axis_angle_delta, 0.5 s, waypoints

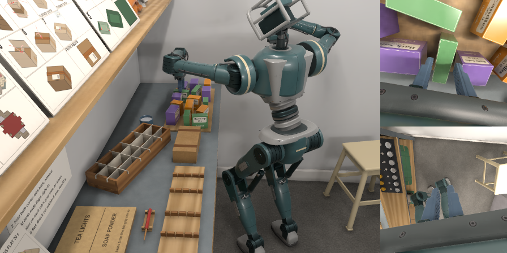R 369 -274 250, 1 -1 -100, -27 -96 1, 15. L 530 271 98, -1 0 -100, -75 66 1, 38. Base. Camera -1227 1102 943, 78 -39 -49, -46 -89 -3

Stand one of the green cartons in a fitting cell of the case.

right position: 0.0 0.0 0.0
left position: 0.0 0.1 -2.0; rotation: -0.64 -0.67 0.38 0.5
base: 0.0 0.0 0.0
